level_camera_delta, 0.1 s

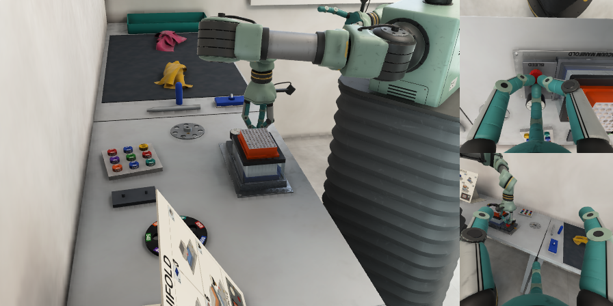R 349 393 1521, -88 7 -47, -43 30 85, 142, tips 0 -82 147, 71 41 147, -71 41 147. L 98 606 1205, 0 100 0, 67 0 -74, 6, tips 0 10 146, 9 -6 146, -10 -5 147. Base. Camera 683, 1 50 87, 100 -2 0

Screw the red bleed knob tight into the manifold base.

R500500500500500500500 L500502500501433500501t500501501i500500500m500500499 B500500500
